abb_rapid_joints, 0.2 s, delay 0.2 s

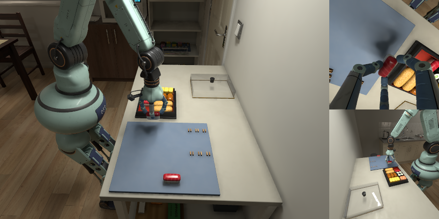R joints 23 19 123 4 32 -116, 353 -160 84, 0 -1 -100, 1 100 -1, 44, tips 0 -11 147, 35 20 147, -33 20 147. Torso joints 291. Base. Camera 424 -834 641, -2 79 -62, 100 3 0
MoveAbsJ [23.3,19.0,123.3,4.2,31.6,-116.1], vmax, fine, tool0;
g_MoveTo 43.9;
Set_thumb [0.0,-11.3,146.6];
Set_index [34.6,20.2,147.3];
Set_middle [-33.0,19.9,147.0];
Set_torso [290.8];
Set_base [0.0,0.0,0.0];

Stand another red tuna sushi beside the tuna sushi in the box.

MoveAbsJ [13.4,13.3,133.1,3.1,27.4,-105.6], vmax, fine, tool0;
g_MoveTo 29.2;
Set_thumb [0.0,-8.3,145.6];
Set_index [30.5,17.8,146.8];
Set_middle [-29.2,17.2,146.2];
Set_base [-0.2,0.1,0.0];
